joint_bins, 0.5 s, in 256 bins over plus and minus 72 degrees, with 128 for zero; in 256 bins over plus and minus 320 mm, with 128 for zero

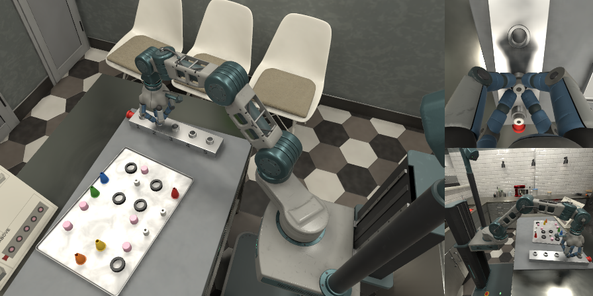R joints 42 -25 41 67 0 72 -55, 645 -252 77, 0 0 -100, 79 62 0, 19, tips 0 -19 157, 19 0 157, 0 19 157, -18 0 158. Torso joints 583. Base. Camera 228 496 993, 13 -59 -79, -96 -28 5

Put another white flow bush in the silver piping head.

128 119 118 135 128 131 137 52 128 126 128 130 128 128 128 130 128 126 128 128 128 128 128 128
